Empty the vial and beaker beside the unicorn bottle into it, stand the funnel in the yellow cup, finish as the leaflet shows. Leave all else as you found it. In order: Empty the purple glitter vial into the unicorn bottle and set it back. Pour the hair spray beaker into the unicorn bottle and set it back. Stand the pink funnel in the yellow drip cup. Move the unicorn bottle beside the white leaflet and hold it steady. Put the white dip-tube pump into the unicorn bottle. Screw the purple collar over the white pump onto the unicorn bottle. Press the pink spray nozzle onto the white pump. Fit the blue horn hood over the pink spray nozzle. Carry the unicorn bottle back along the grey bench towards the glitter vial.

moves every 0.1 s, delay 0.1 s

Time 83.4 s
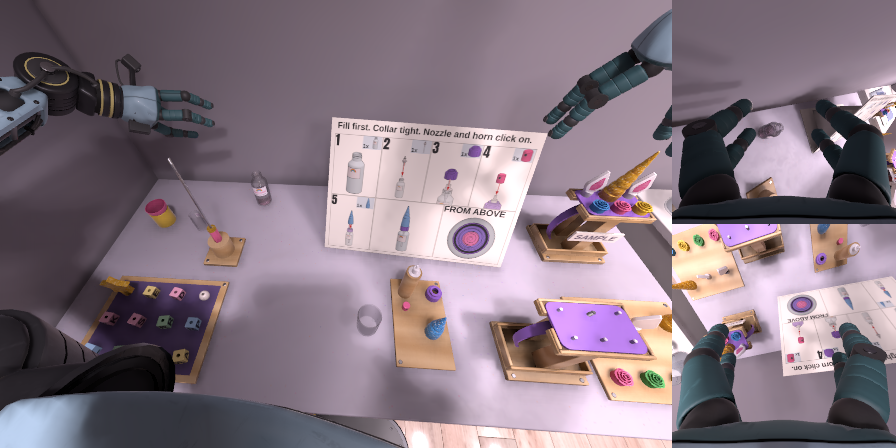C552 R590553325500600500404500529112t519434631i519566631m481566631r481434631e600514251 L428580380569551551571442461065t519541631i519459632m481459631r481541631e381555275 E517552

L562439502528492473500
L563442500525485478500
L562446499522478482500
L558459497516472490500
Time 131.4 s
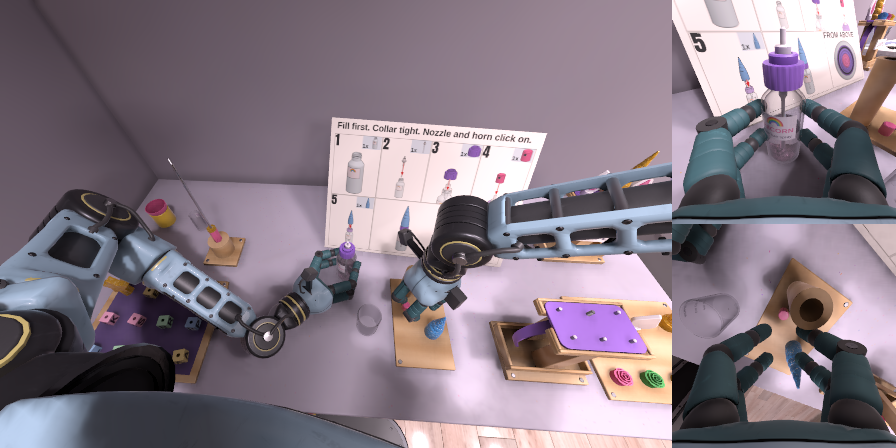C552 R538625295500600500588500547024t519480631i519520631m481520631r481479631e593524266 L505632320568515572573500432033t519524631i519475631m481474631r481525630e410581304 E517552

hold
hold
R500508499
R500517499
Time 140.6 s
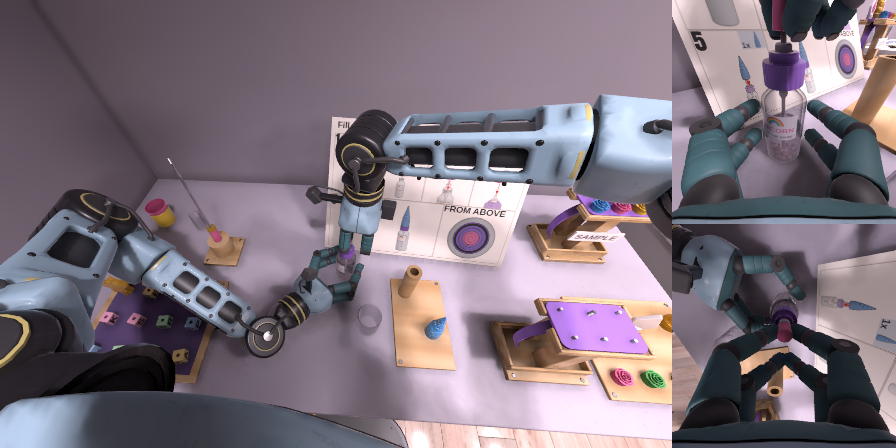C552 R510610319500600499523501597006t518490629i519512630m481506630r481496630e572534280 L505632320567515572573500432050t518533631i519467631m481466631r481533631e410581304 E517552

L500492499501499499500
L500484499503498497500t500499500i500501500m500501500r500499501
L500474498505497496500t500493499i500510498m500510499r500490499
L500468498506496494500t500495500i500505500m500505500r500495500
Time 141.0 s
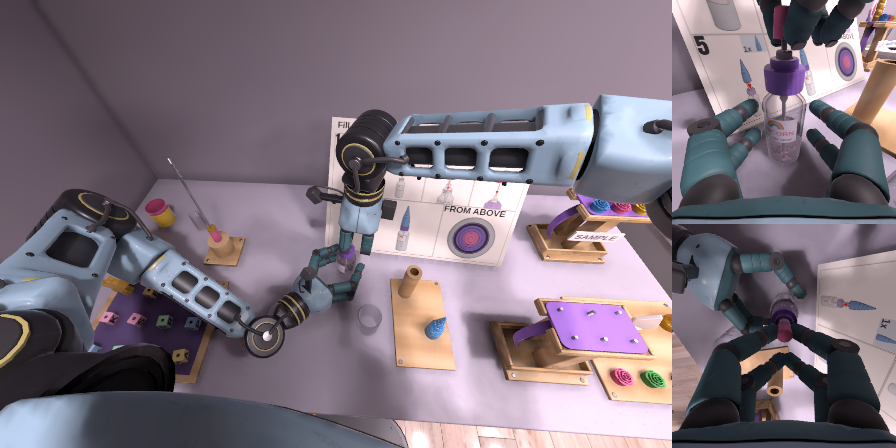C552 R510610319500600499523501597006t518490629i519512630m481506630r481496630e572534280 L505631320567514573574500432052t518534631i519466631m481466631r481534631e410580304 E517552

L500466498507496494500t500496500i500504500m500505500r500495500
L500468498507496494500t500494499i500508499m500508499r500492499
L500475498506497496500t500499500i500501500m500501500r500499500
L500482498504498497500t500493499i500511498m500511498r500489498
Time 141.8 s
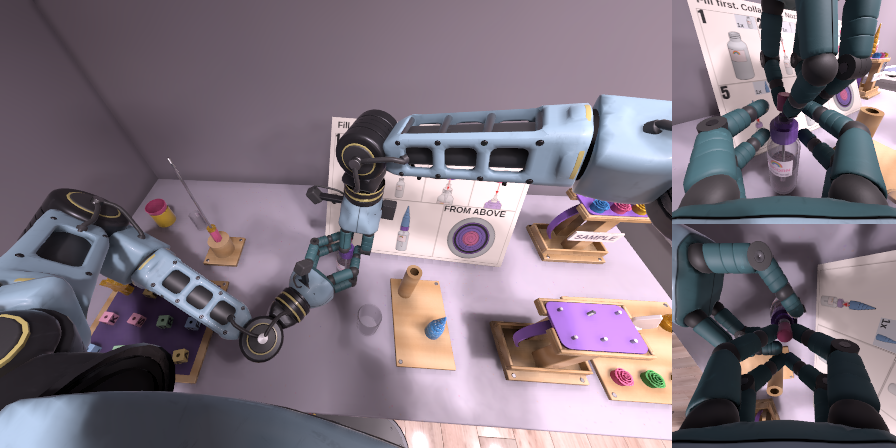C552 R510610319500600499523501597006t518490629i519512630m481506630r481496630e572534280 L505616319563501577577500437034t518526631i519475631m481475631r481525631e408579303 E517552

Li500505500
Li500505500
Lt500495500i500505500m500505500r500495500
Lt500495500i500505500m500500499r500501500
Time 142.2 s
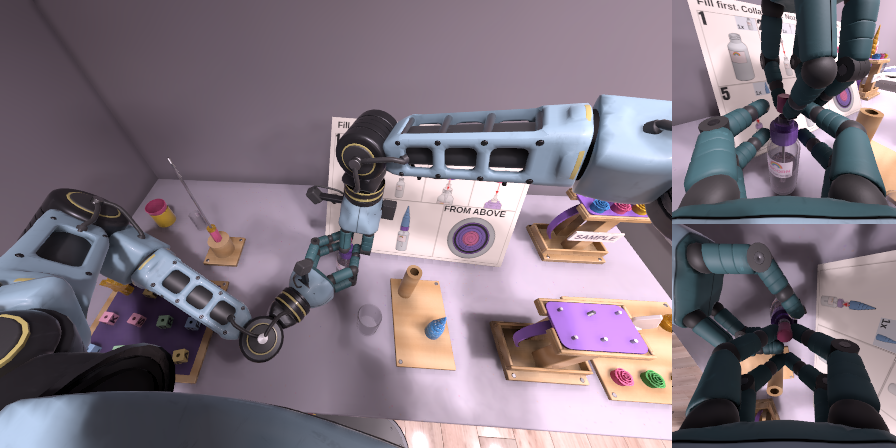C552 R510610319500600499523501597006t518490629i519512630m481506630r481496630e572534280 L505616319563501577577500437027t518521631i519478631m481477631r481523631e408579303 E517552

Lt500495500i500505500m500500499r500501500
Lt500495500i500505500m500500499
Lt500495500i500505500
Lt500501500i500505500m500499500r500499500
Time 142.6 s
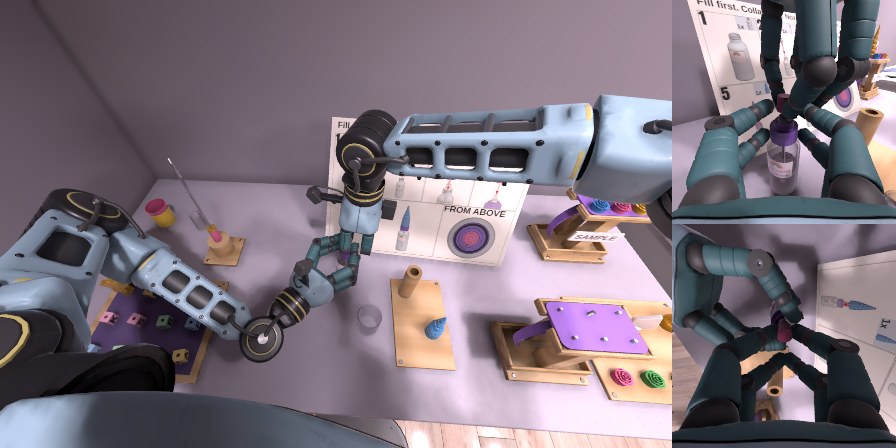C552 R510610319500600499523501597006t518490629i519512630m481506630r481496630e572534280 L505616319563501577577500437017t518516631i519483631m481477631r481524631e408579303 E517552

Lt500499500i500501500m500500501
Lt500493497i500509496m500509498r500489497
Lt500484493i500520490m500522492r500478491
Lt500479489i500530483m500531485r500468485
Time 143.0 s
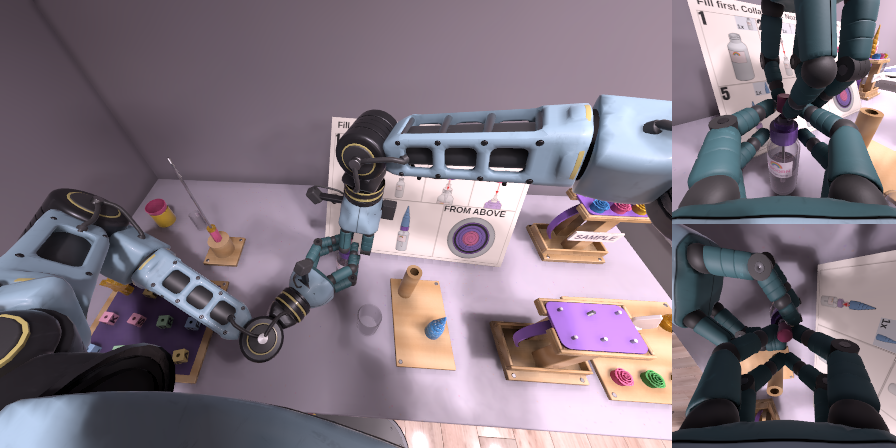C552 R510610319500600499523501597006t518490629i519512630m481506630r481496630e572534280 L505616319563501577577500437013t518515631i519486631m481477631r481522631e408579303 E517552

hold
Lt500482491m500530486
hold
hold
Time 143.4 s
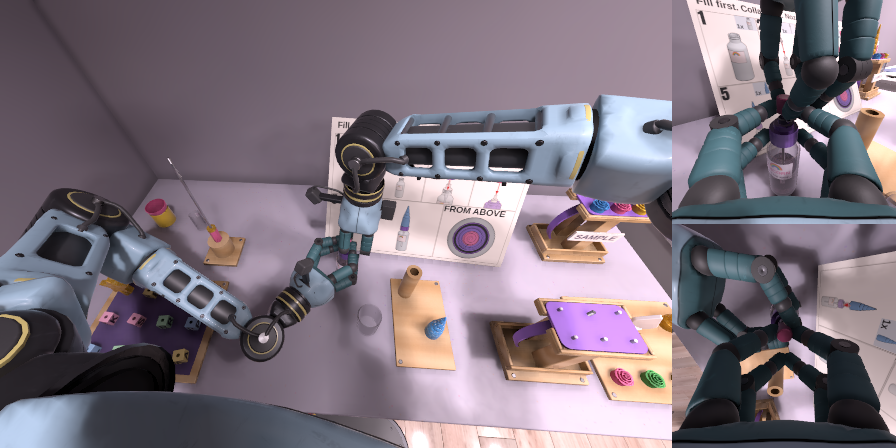C552 R510610319500600499523501597006t519489629i519512630m481506630r481496630e572534280 L505616320563501577577500437007t518512629i519488630m481479630r481520630e408579303 E517552

R501499499
hold
hold
hold
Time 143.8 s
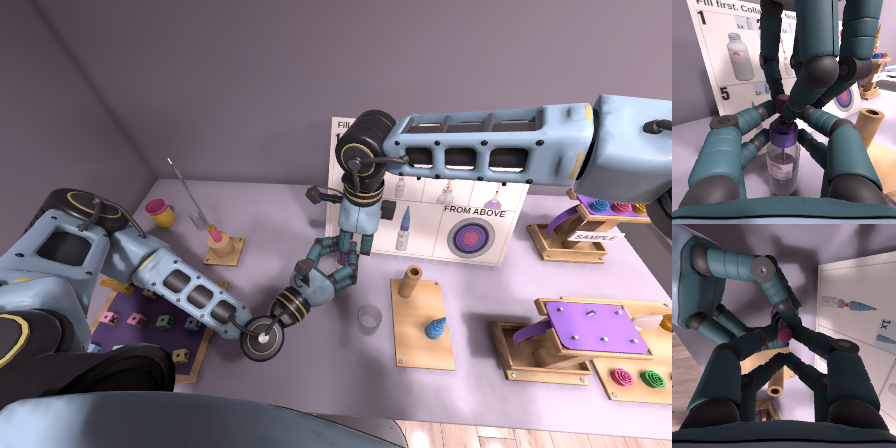C552 R510610319500600499523501597006t519489629i519512630m481506630r481496630e572534280 L505616319563501577577500437007t518512629i519488630m481479630r481520630e408579303 E517552

hold
R501499499
Rm500461465r500538464
Rm500462465r500537464
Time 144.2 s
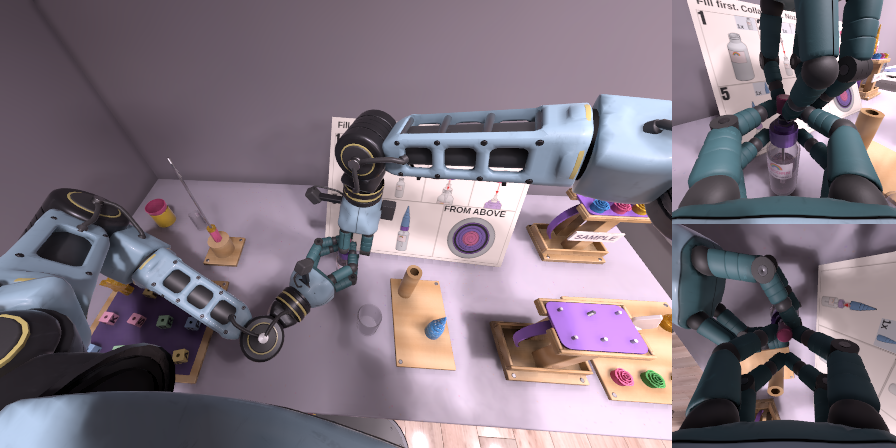C552 R510610319500600499523501597006t519489629i519512630m481506630r481496630e572534280 L505616319563501577577500437007t518512629i519488630m481479630r481520630e408579303 E517552

Rt500521489i500468480m500472478r500528477
Rt500506497i500490496m500493495r500507495
Rt500499500i500501500m500505500r500495500
R501500499t500497500i500503500m500507501r500493501
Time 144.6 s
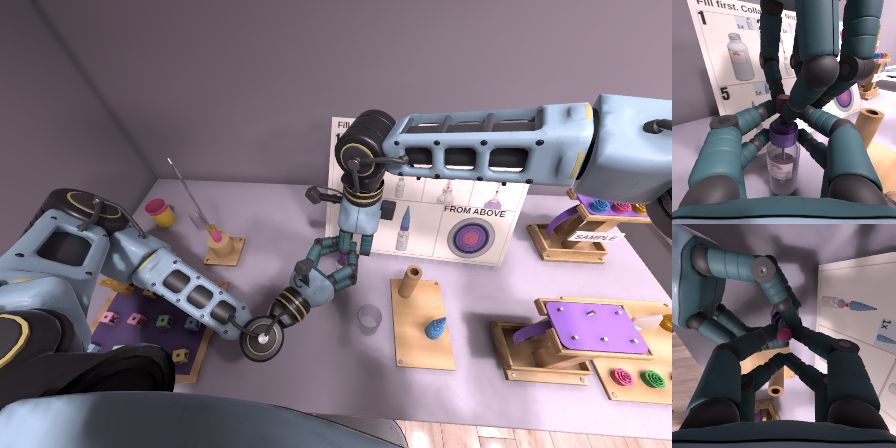C552 R510610319500600499523501597008t519489630i519513630m481506629r481496630e572534280 L505616319563501577577500437007t518512629i519488630m481479630r481520630e408579303 E517552

Rt500496500i500504500m500508501r500492501
Ri500504500m500505501r500495501 Lt501483493
Rm500502500r500498500
Ri500503500
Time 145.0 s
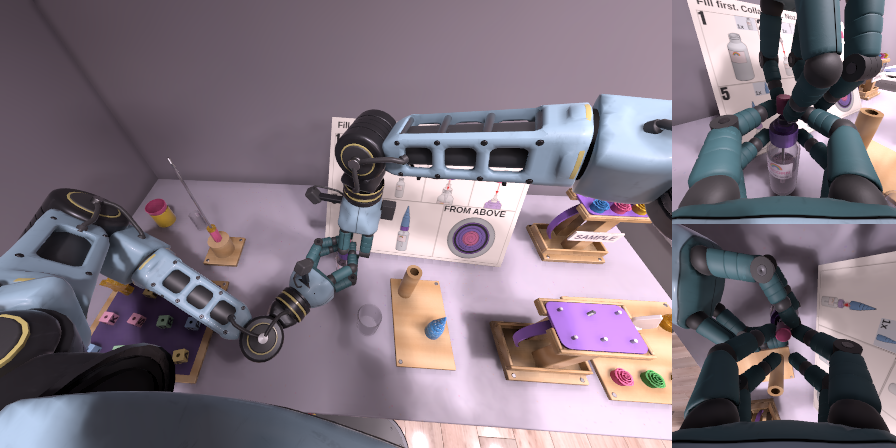C552 R510610319500600499523501597013t519486629i519515630m481513630r481488630e572534280 L505616319563501577577500437007t518511629i519488630m481479630r481520630e408579303 E517552

R501497499t499498500i500503500m500499500r500501500
R501486500t499497500
R501477501501500500500t499495502i500499501m500498501r500502501
R501478501m500498501r500503501
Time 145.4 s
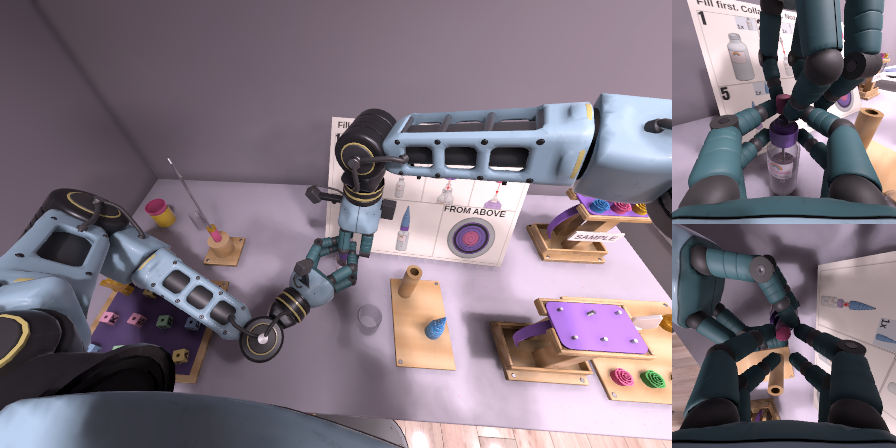C552 R510609319500600499523501597018t519484629i519518630m481513630r481489630e572534279 L505616319563501577577500437007t519511630i519488630m481479630r481520630e408579303 E517552

Rt500497501m500497500
R501494499i500497501m500496500r500504500
Rt500499500i500496500m500495500r500505500
Ri500496500m500495500
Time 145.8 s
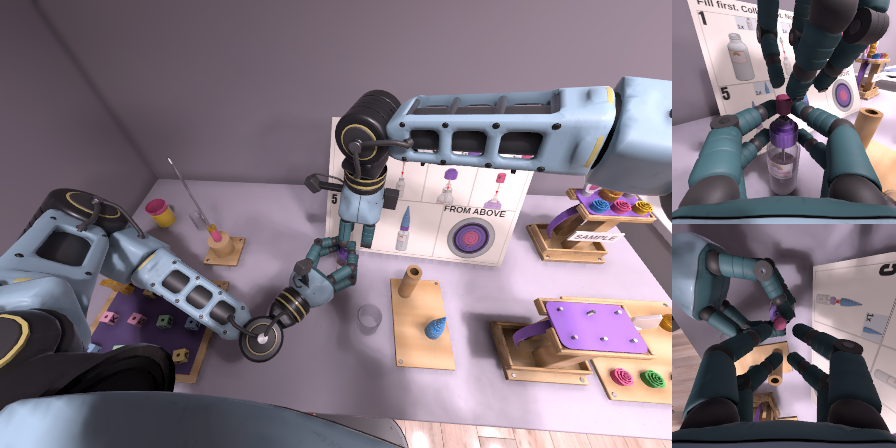C552 R510604319500600500523500597020t518480631i519516631m481510631r481492631e573532279 L505616319563501577577500437006t519511630i519489630m481479630r481520630e408579303 E517552

Ri500495500m500495500
Ri500496500
Ri500496500
Ri500495500
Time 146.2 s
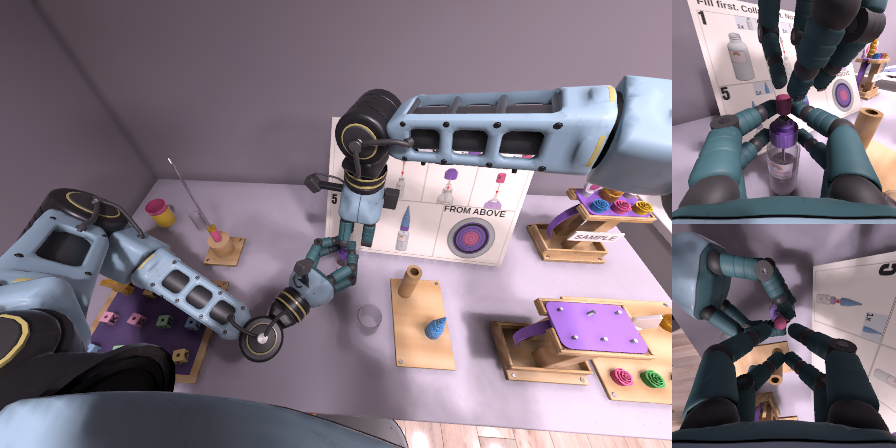C552 R510604319500600500523500597015t518480631i519511631m481507632r481493632e573532279 L505616319563501577577500437006t519511630i519489630m481479630r481520630e408579303 E517552

Ri500495500
Ri500495500
Rt500503499i500496498m500493497r500508497
Rt500510497i500488493m500483491r500518491
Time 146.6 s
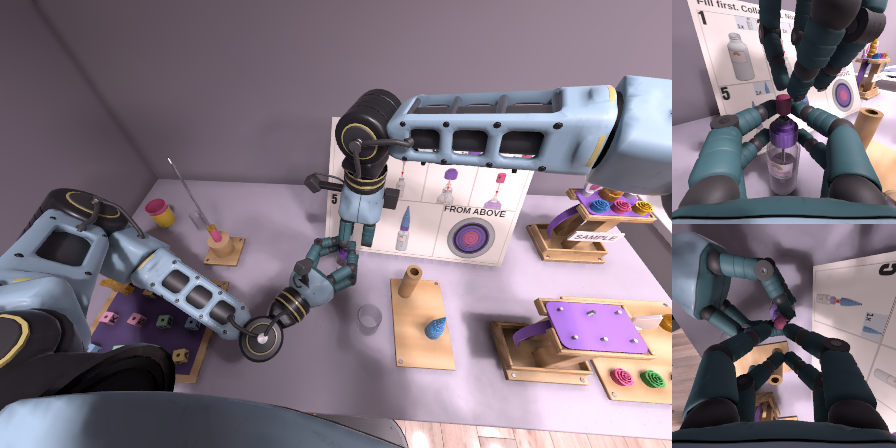C552 R510604319500600500523500597010t518480631i519506631m481507632r481493632e573532279 L505616319563501577577500437006t519511630i519489630m481479630r481520630e408579303 E517552

Rt500504500i500499500m500497499r500502499
Rt500502501
Rt500501501m500499499
Rt500503501m500498499
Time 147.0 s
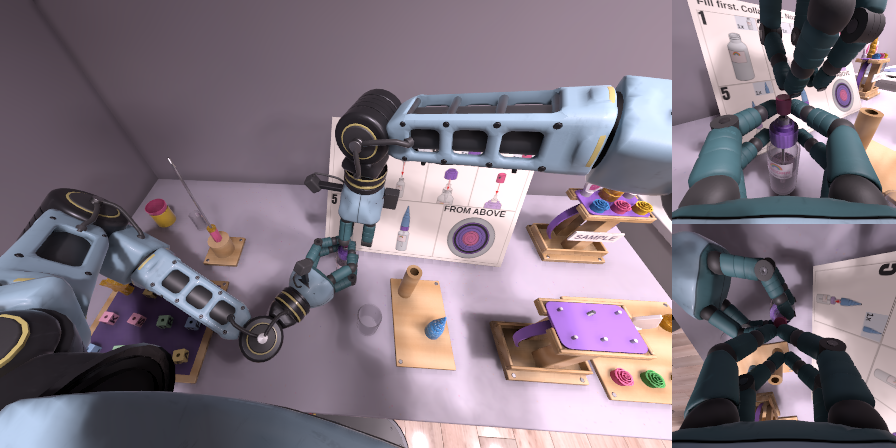C552 R510604319500600500523500597001t518485630i519502629m481506632r481493632e573532279 L505616319563501577577500437006t519511630i519489630m481479630r481520630e408579303 E517552

Rt500504500i500501501 Lt499485492m501530485r501470485
Rt500504501
Rt500504500
R501502499t500505500
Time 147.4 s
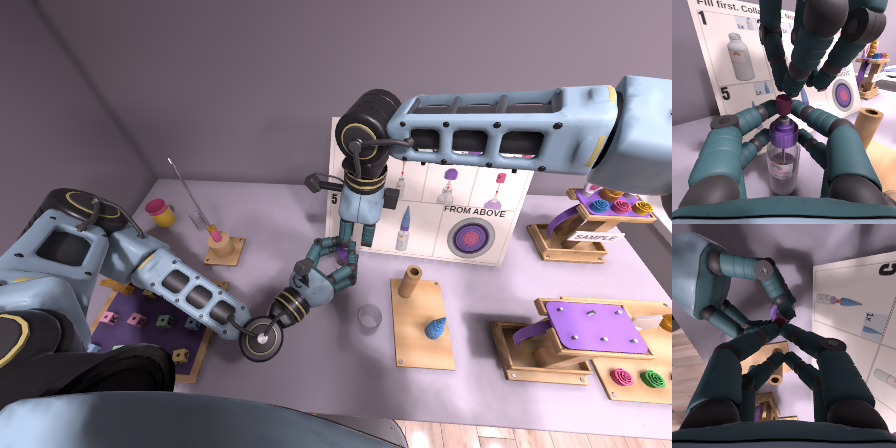C552 R510604319500600500523500597000t518489631i519504631m481507632r481493632e573532279 L505616319563501577577500437006t519511630i519489630m481480630r481520630e408579303 E517552

R501504499t500506500
R501506499t500504499i500498499r500504498
R501507499t500504498i500494497m500492497r500508497
R501509500t500511494i500482490m500480490r500519490
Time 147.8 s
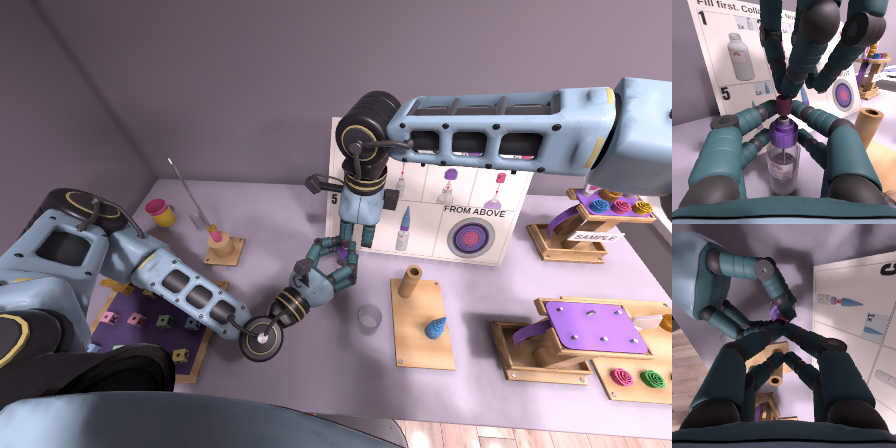C552 R510604319500600500523500597000t518492632i519506632m481507632r481493632e573532279 L505616320563501577577500437006t518511629i519489630m481480630r481520630e408579303 E517552

R501510500t500518490i500472482m500471482r500529482
R501511500t500521488i500470479m500468478r500532478
R501512500i500471480
R501514500m500469479
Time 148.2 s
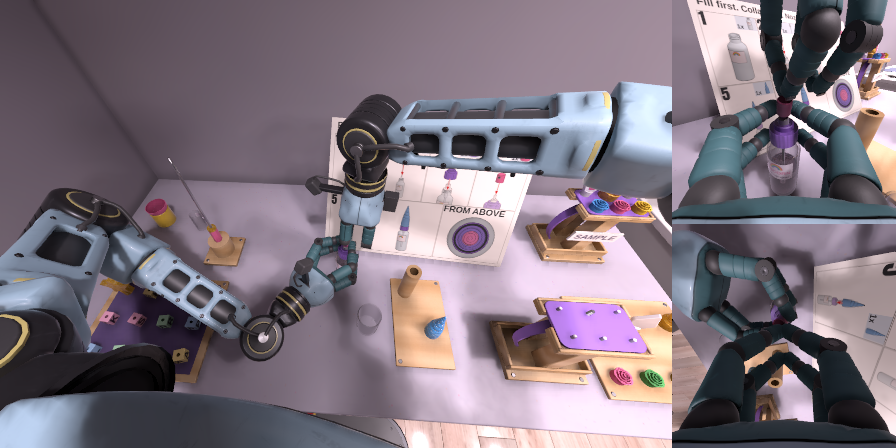C552 R510605320499600500523500597000t518494629i519504630m481505631r481495631e573533279 L505616320563501577577500437006t518511630i519489630m481479630r481520630e408579304 E517552

R501515500t501518490
hold
R501513499
hold
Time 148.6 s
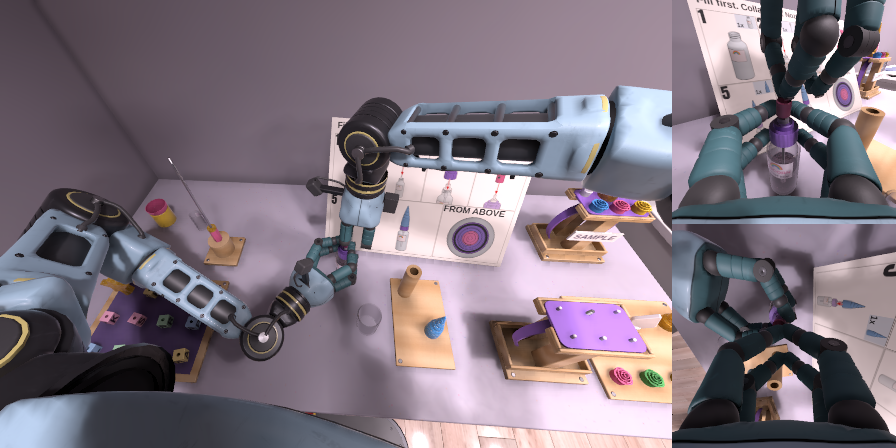C552 R510606320498600501523500597000t518495628i519504630m481505631r481495631e573533280 L505616320563502577577500437006t518511629i519489630m481480630r481520630e408579304 E517552

hold
Rt500517492
R501511499
R501507499 Lt501486494m501530486
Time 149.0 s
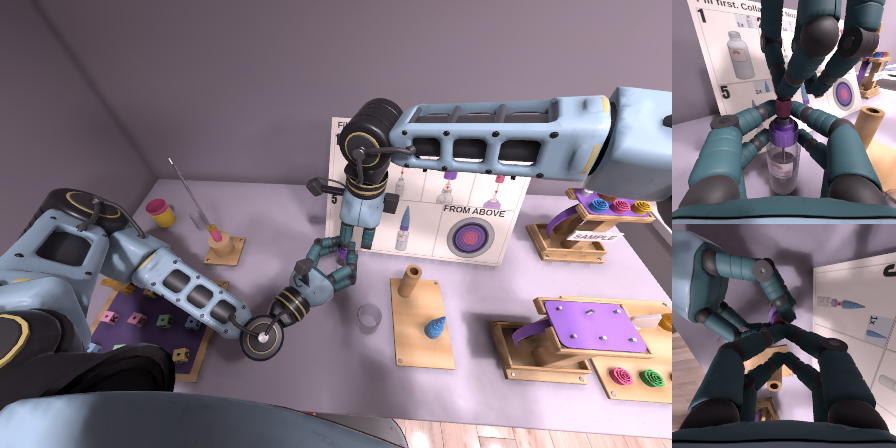C552 R510606320498600501523500597000t519496628i519505631m481505631r481495631e574534280 L504617320563502577577500437005t518510629i519489630m481480630r481520630e408579304 E517552

R501503498
R500499498
R499495497t500516492i500470480m500470479r500530479 Lt500489495i501521488m501523490r501477490
R499495497t500509495i500479487m500479486r500521486 Lt500496499i500507497m500508498r500492498
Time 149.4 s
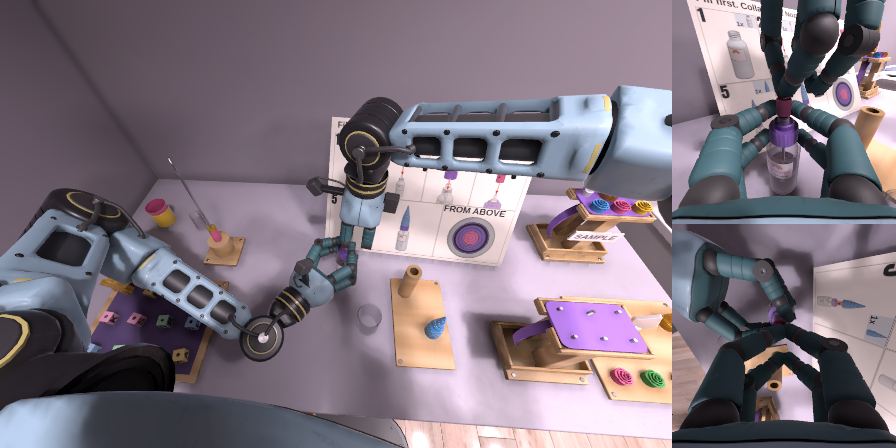C552 R510606319498600500523500597000t518496628i519505631m481505631r481495631e574533279 L505616320563502577577500437005t518510629i519489630m481480630r481519630e408579303 E517552

Rt500497500i500498496m500498496r500502496 Lt500501500i500498500m500499500r500501500
Rt500488502i500512500m500512499r500488499 Lt500503500i500495501m500497500r500503500
Rt500488502i500514500m500513500r500487500 Lt500505500i500494501m500496500r500504500
Ri500512501 Lt500516500i500483500m500488500r500512500
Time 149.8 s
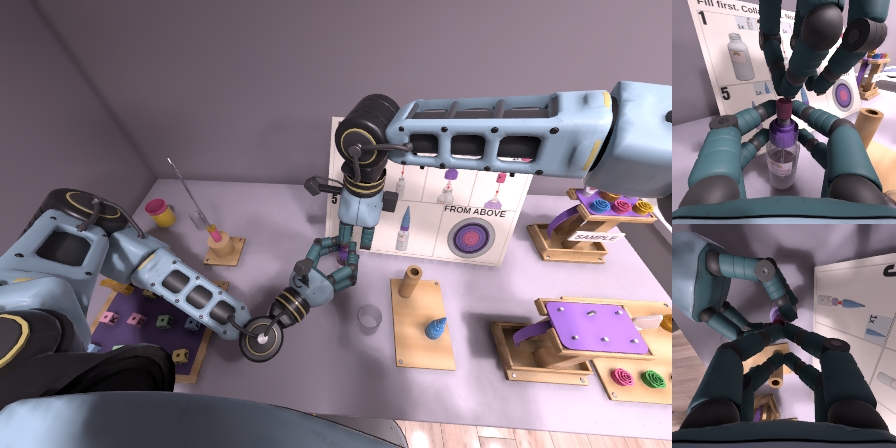C552 R510605319500600500523500597000t518491629i519507630m481507630r481493630e573533279 L505616319563501577577500437009t518512630i519487630m481477630r481522630e408579303 E517552

Lt500515501i500486501
Lm500494501r500506501
Lm500502501r500499501
Li500498500
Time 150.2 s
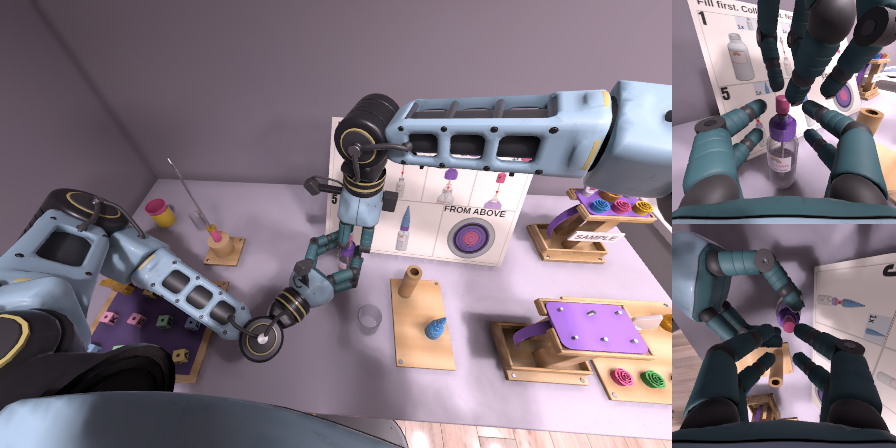C552 R510605319500600500523500597020t518482631i519518631m481518631r481482631e573532279 L505616319563501577577500437037t518527631i519474631m481468631r481532631e408579303 E517552

Lt500507500i500492500m500497500r500504500
L500503499
R501501499 L500508499499501501500
R501504499 L500517498497502503500
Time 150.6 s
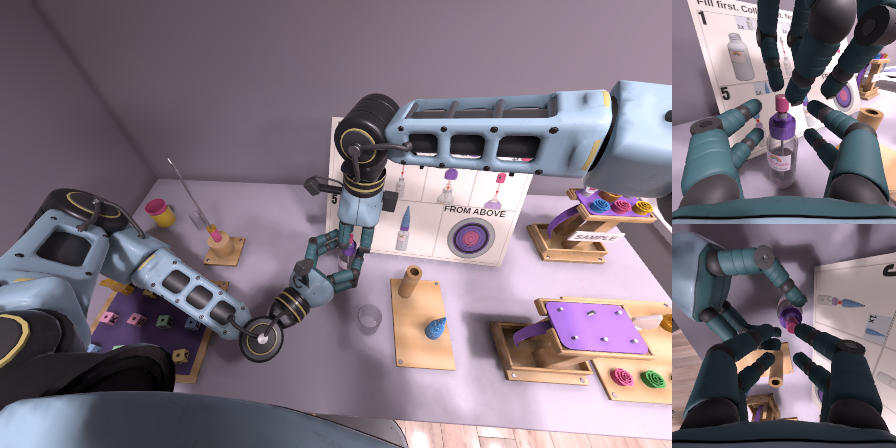C552 R510605319500600500523500597020t518482631i519519631m481518631r481481631e573532279 L505616319563501577577500437049t518533631i519468631m481468631r481533631e408579303 E517552

R501507499 L499524498496503504500r500501500
R500509498 L499531497494504505500
R500509498 L499534497494504505500
R501510498i500501501 L499531497494504505500
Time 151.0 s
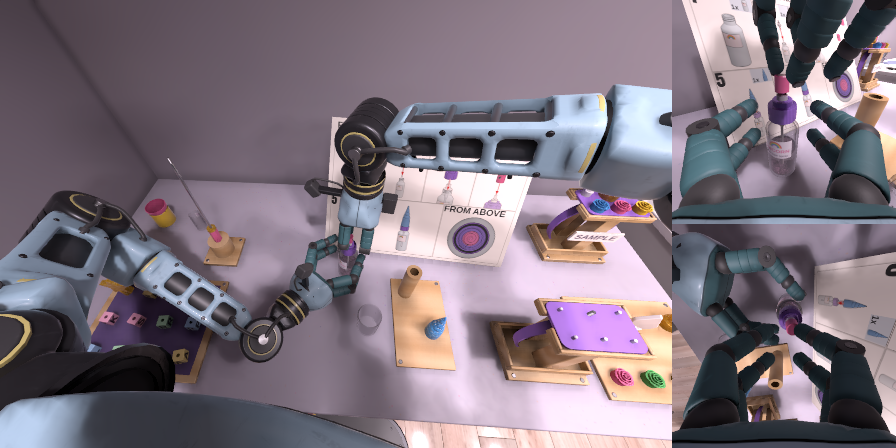C552 R510606319500600500523500597020t518482631i519518630m481518631r481481631e573533279 L504622319565506576576500435053t518535631i519465631m481465631r481535631e408580303 E517552

R501509498 L499525498495503504500
L499516499497502503500
Ri500501502
hold
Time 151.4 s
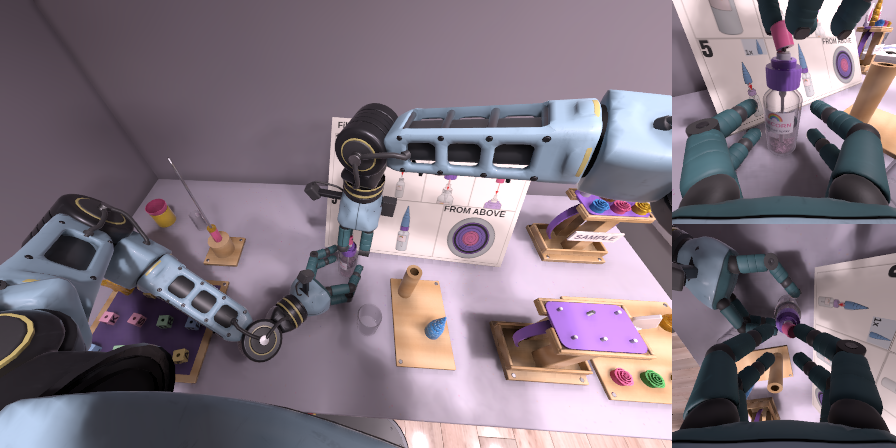C552 R510608319499600501523499597019t518482631i519518630m481518631r481481631e573534279 L504631319567513573573500432053t518535631i519465631m481465631r481535631e409581303 E517552

Lt500494500i500506500m500506500r500494500
Ri500503503 Lt500488500i500512500m500512500r500488500
Lt500488500i500512500m500512500r500488500
Ri500504503 Lt500498500i500503499m500503499r500497499
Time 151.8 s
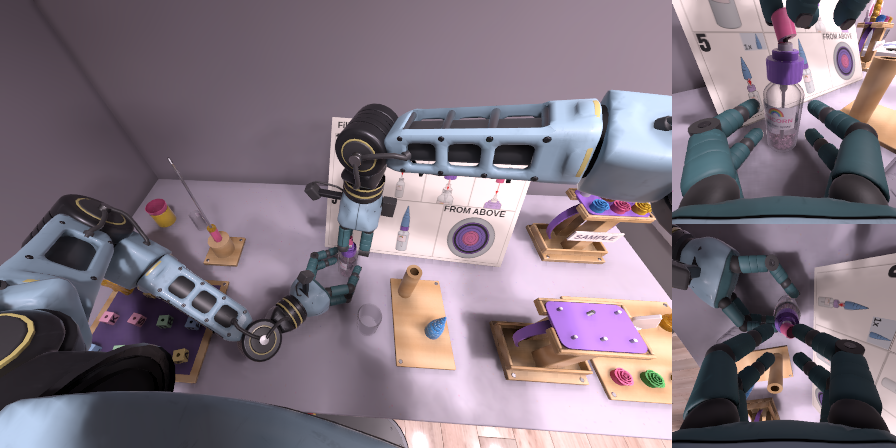C552 R510608319499600501523499597018t518482631i519516630m481518631r481481631e573534279 L504632319568514572573500432044t518530631i519469631m481470631r481531631e409582303 E517552

Ri500504503 Lt500493498i500513496m500513496r500487496
Ri500504503 Lt500485495i500525491m500524491r500477491
Rt500504500i500498502m500496500r500505500 Lt500479492i500532486m500531487r500471487
Ri500497501 Li500531487m500528488r500475489
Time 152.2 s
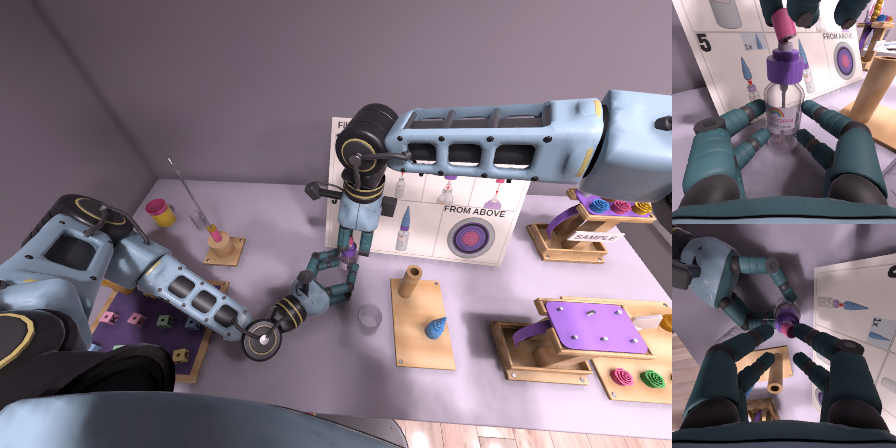C552 R510608319499600501523499597019t518482631i519517631m481518631r481481631e573534279 L504632319568514572573500432034t518525630i519475630m481477630r481521629e409581302 E517552

Rt500504500i500496500 Lm500527489r500476490
Rt500504500i500496500m500496500r500505500 Lr500477490
Rt500504500i500497501m500496500r500505500
Rt500504500m500496500
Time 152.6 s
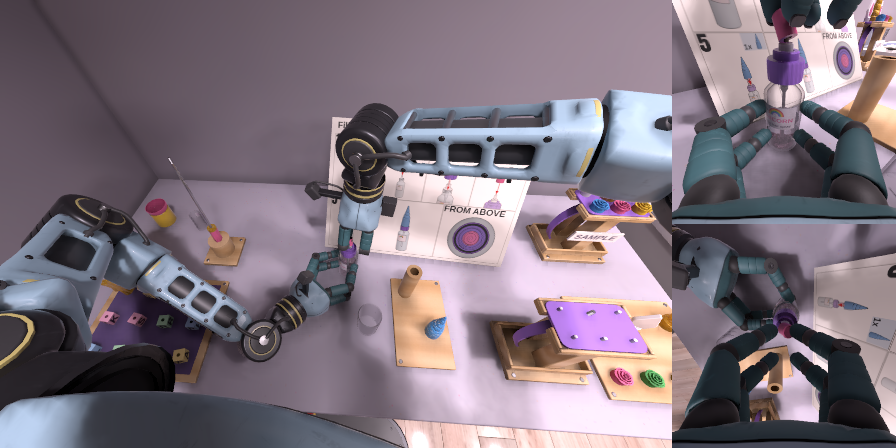C552 R510608319499600501523499597010t518487631i519513630m481514631r481486631e573534280 L504632318568514572573500432032t518524630i519475630m481478630r481519629e409582303 E517552

Rt500504500m500496500r500505500 L502499501
Rt500499500i500498501m500496500r500505500
Rt500499500m500496500r500505500
Ri500502501m500496500r500504500
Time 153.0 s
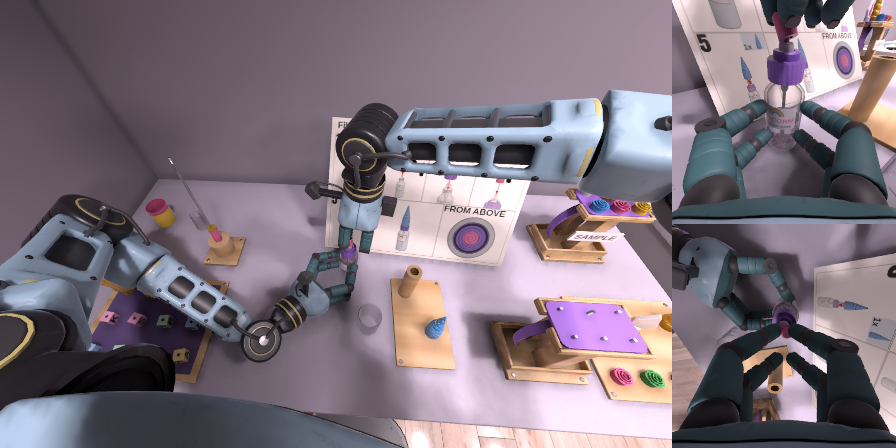C552 R510608319499600501523499597006t518490631i519512630m481510631r481492631e573534280 L504632318568514572573500432032t518524630i519475630m481478630r481519629e409582303 E517552

Rm500496500
Rt500504498i500497499m500495497r500506497
Rt500512495i500484494m500484491r500517490
Rt500518491i500474487m500474483r500527482
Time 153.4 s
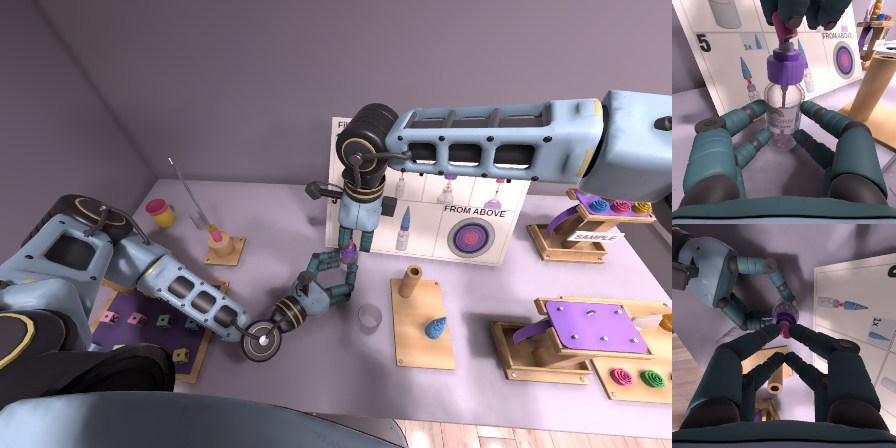C552 R510608319499600501523499597007t518489631i519512629m481507631r481494631e573534280 L504632318568514572573500432032t518524630i519475630m481478630r481519629e409581303 E517552

Rt500519490i500472485m500472481r500529480
hold
Rm500473482
Rt500517491
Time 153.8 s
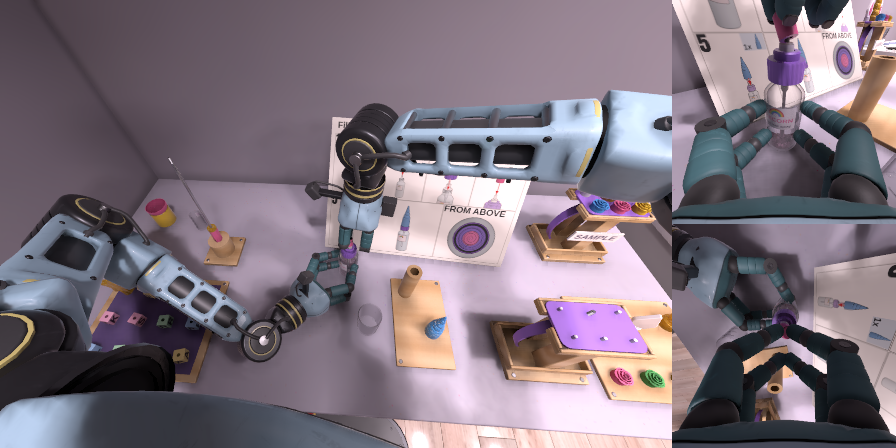C552 R510608319499600501523499597001t519492629i519510628m481506630r481496630e573534280 L504632318568514572573500432032t518524630i519475630m481478630r481519629e409581303 E517552

hold
hold
R501502498498500499500
R501500498
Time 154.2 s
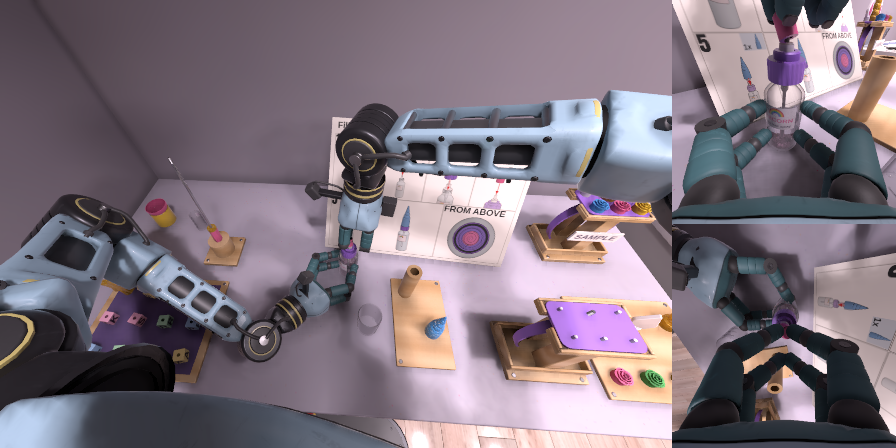C552 R510608319499600501523499597001t519493629i519510628m481506630r481496630e573534280 L504632318568514572573500432032t518524630i519475630m481478630r481519629e409581303 E517552

R501499498
R501498497
R501498497
hold
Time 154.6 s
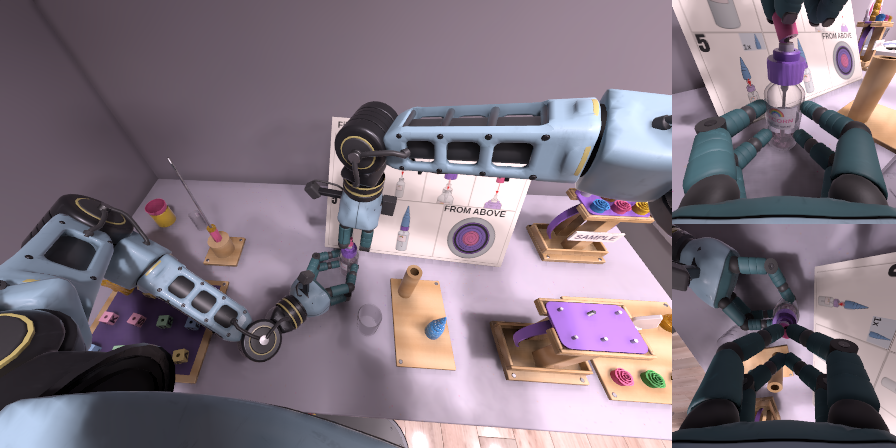C552 R510607319500600500523500597001t519493629i519510629m481506630r481496630e573534279 L504632318568514572573500432032t518524630i519476630m481479630r481519629e409581302 E517552

Lm500524490r500478491
Lt501480493m500522491r500481492
Lt501487497i500518493m500509497r500492498
Lt500510506i500482509m500485507r500515507
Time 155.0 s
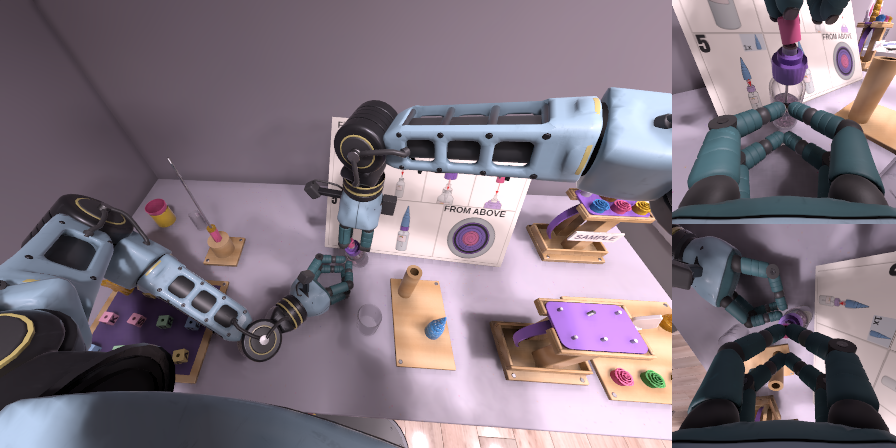C552 R510607319500600500523500597000t519495629i519509629m481506630r481496630e573534279 L504632318568514572573500432000t518509625i519497623m481494625r481506624e409581302 E517552

Rt500510495i500482491m500480489r500521488 Lm500485506
Rt500504498i500490496m500488494r500513493 Lt500511505
Lt500507502i500492502
Rr500513493 Lt500505501
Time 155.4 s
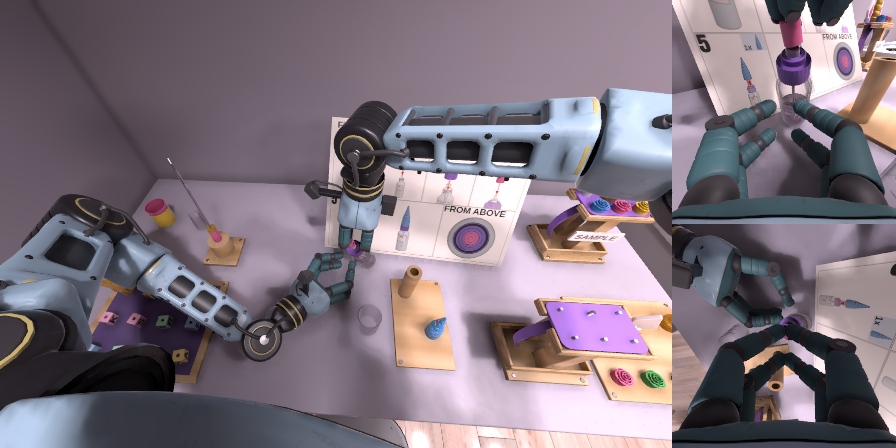C552 R510607319500600499523500597000t518494629i519509629m481506630r481496630e572534279 L504632319568514572573500432019t518518630i519483631m481482631r481518630e409581302 E517552

hold
hold
Lt500499500
Lt500498500
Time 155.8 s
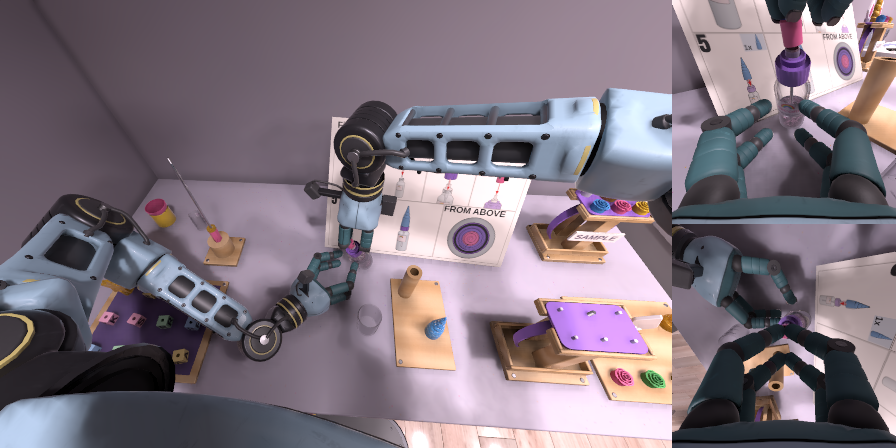C552 R510607319500600499523501597000t518494629i519508629m481507630r481496630e572534279 L504632319568514572573500432027t518523631i519480631m481479631r481520631e409581302 E517552

hold
hold
R502499499500500501500 Lt500498499
R503499500499500502500
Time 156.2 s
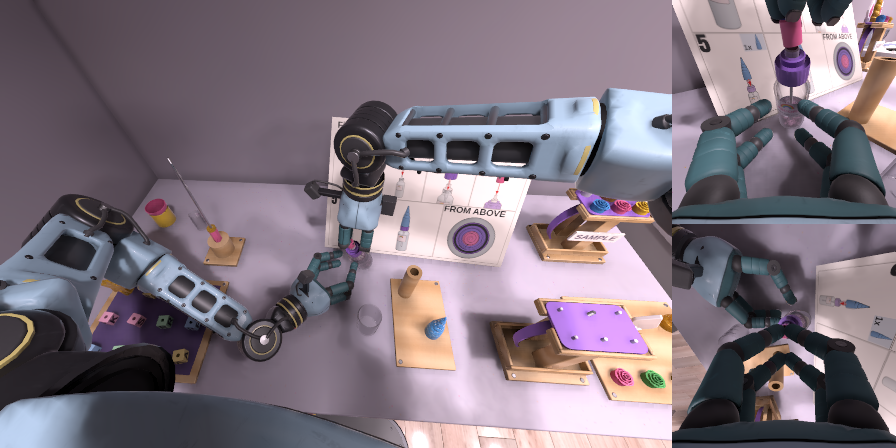C552 R510607319500600499523501597000t518494629i519508629m481507630r481496630e572534279 L504632319568514572573500432026t518522631i519480631m481479631r481520631e409581302 E517552

L501499500
hold
hold
Lt500502500i500498500m500499500r500502500
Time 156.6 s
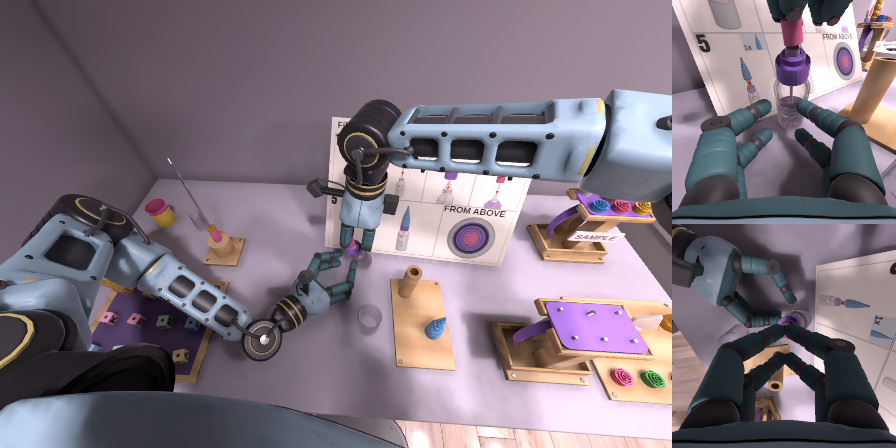C552 R510607319499600499523502597000t518494629i519508629m481507630r481496630e573534279 L504632319568514572573500432024t518520631i519480631m481479631r481520631e409581302 E517552

R503499500499500502500 Lt500504501i500497500m500497500r500503500
R506499502498500504500 L503500500t501507501i500495500m500495500r500506500
R509499505496500506500 L504500501t500505500
R511499506495500507500 L505500502t500505500i500494500m500494500r500506500
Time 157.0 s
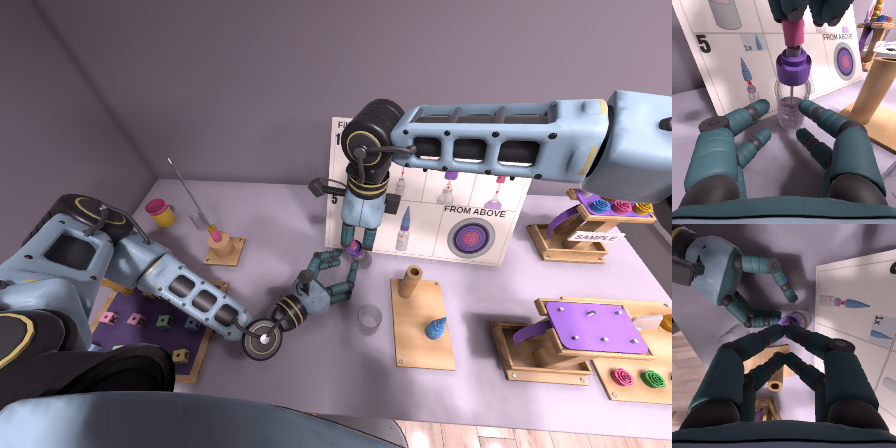C552 R511607319497600498523503597000t518493629i519508629m481507630r481496630e575535279 L504632319568514572573500432030t518524631i519477631m481477631r481523631e409581302 E517552

R512499507494500508500 L505499502i500496500m500496500
R512500507494500508500 L506499502t500504500i500495500m500495500r500505500
R513500508494500509500 L506499503i500496500m500496500
R513501508493500509500 L506500503t500505500i500495500m500495500r500505500
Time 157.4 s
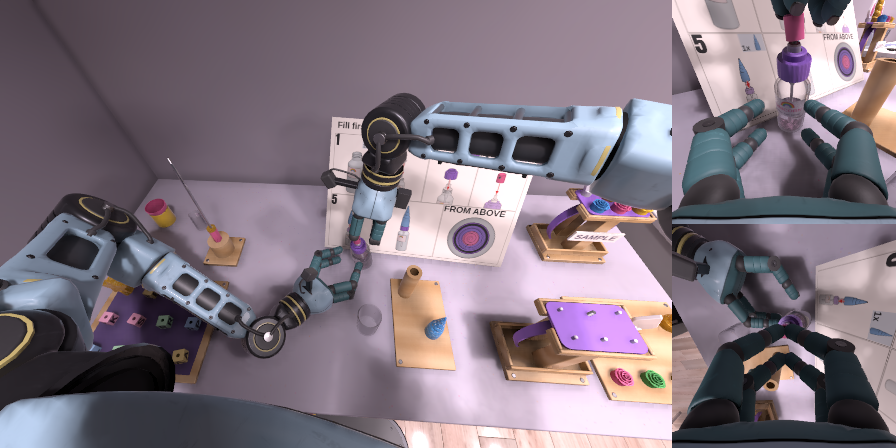C552 R514607322489599492523510597000t518493629i519508629m481507630r481496630e579538279 L506632320568514572573500432041t519529631i519472631m481472631r481529631e410582303 E517552

R513501508493500509500t500506497i500489495m500486493r500515492 L506500503i500496500m500496500
R513502507494500509500t500507497i500488494m500484492r500516491 L506500503t500505500i500494500m500495500r500505500
R512502507494500508500t500509495i500485492m500481490r500519489 L505499503i500496500m500496500r500504500
R511503506495500508500t500510495i500484491m500480489r500520488 L505499502
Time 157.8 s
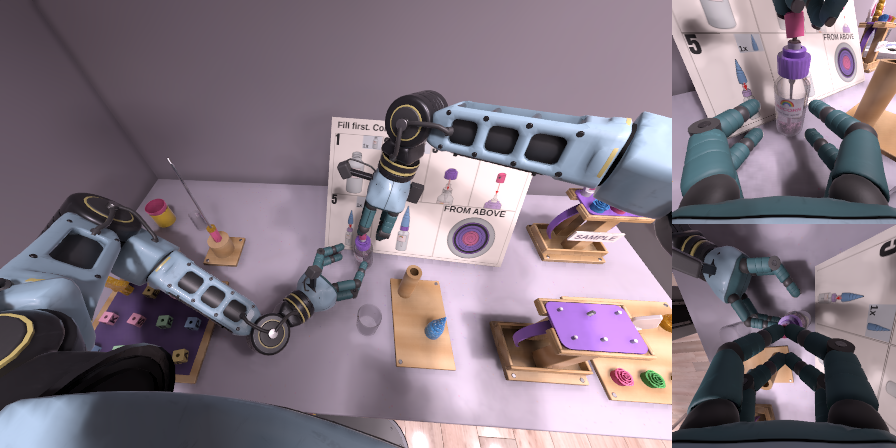C552 R517607324479597485521520596000t518493629i519508629m481507630r481496630e582542279 L507632321568514572573500432050t519534631i519467631m481467631r481533631e411582304 E517552

R510503506495500507500t500512494i500481490m500477487r500523486 L504499501
R508502504496500506500t500514492i500478487m500475484r500526483 L504499501
R507502503497500504500t500516491i500476485m500472482r500528481
R504502502 L502500501
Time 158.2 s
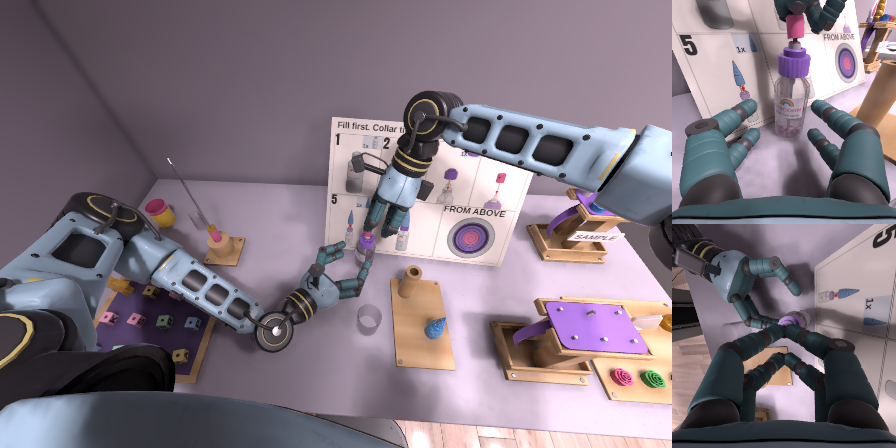C552 R520608326472594479519527594000t518493629i519508629m481506630r481496630e584546279 L508632322568514572573500432055t519536631i519465631m481465631r481536631e412582304 E517552

R502501501499500501500 L501500500
R501501500m500473482
R501501499
R501501498500500500500
